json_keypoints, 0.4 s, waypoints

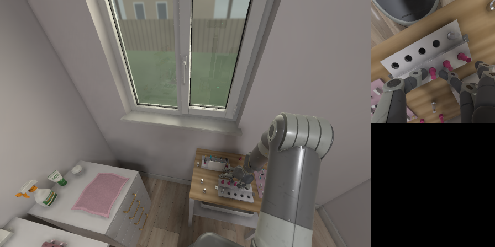R 524 12 56, 4 10 -99, 34 93 10, 25, tips 0 -25 175, 30 104 171, 0 23 177, -30 106 171. Base. Camera 21 187 890, 74 28 -62, 35 -94 0
{"arm": {"points": [519.4, 0.3, 175.3, 516.3, -9.2, 53.6, 531.9, 33.1, 58.3], "thumb": [0.0, -25.2, 175.1], "index": [30.3, 104.4, 171.4], "middle": [0.0, 23.5, 177.4], "ring": [-30.3, 105.8, 170.6]}, "base": [0.0, 0.0, 0.000]}

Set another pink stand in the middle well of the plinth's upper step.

{"arm": {"points": [519.6, 0.3, 183.3, 515.1, -12.9, 61.2, 533.4, 36.9, 66.8], "thumb": [0.0, -30.2, 176.1], "index": [30.3, 123.2, 158.1], "middle": [0.0, 26.5, 178.4], "ring": [-30.3, 124.2, 157.3]}, "base": [0.1, 0.0, 0.000]}
